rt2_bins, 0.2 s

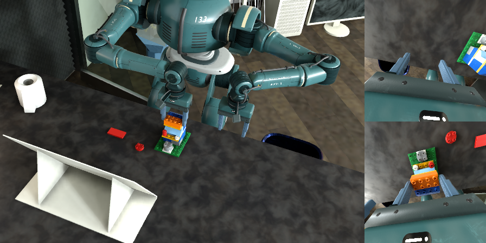R 383 76 116, 0 0 -100, 1 -100 0, 69. L 352 283 123, 1 0 -100, 1 -100 0, 74. Base. Camera 1390 462 1169, -67 -24 -70, -37 93 4

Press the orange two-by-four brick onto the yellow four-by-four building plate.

0 128 128 128 128 128 128 82 128 128 128 128 128 128 82 128 128 128
